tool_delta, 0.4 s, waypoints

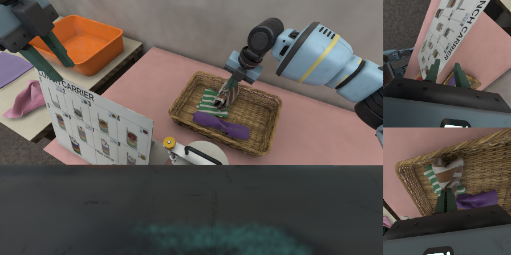R 147 426 429, -23 97 11, 87 25 -43, 3. L -276 212 267, -1 100 0, 16 0 99, 35. Base. Head 0 60. Camera 1354, 0 87 50, 100 0 0

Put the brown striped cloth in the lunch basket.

R499616522495500500501 B500500500
